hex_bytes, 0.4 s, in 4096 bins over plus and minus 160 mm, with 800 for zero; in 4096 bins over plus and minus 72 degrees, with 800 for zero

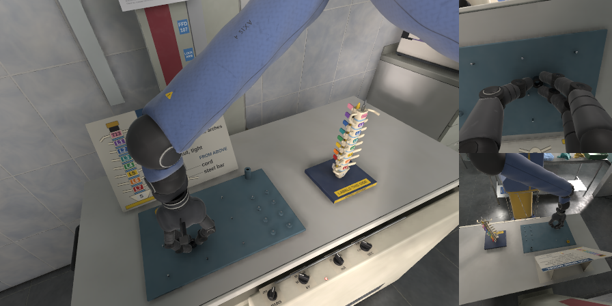R -149 572 296, 0 100 0, -98 0 -21, 9, tips 0 -16 176, 15 16 178, -15 15 179. Base. Camera 616, -6 67 74, 100 9 0

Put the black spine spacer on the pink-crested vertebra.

8027FF6D9800800800FFF8008008008007F17FA800800800800800800
